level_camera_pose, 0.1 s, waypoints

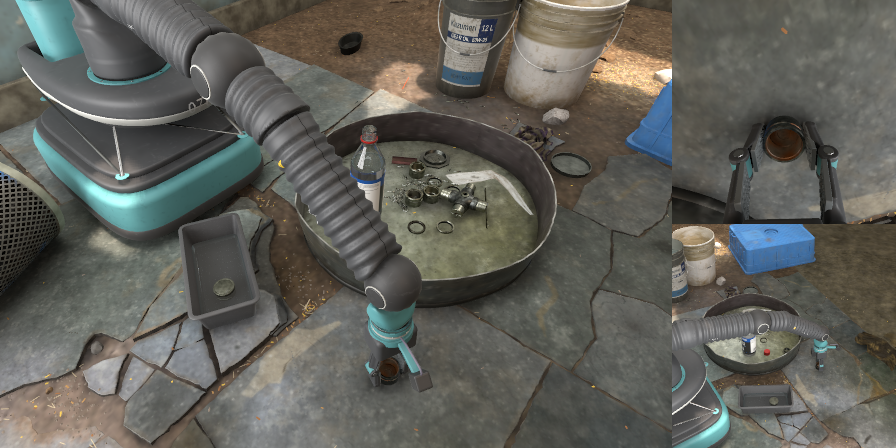R 77 703 327, 4 100 -8, -91 0 -42, 41. Camera 725, -2 72 70, 100 2 0
R519676332504600492409500458041

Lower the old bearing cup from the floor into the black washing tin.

R519676332503600492409500458029
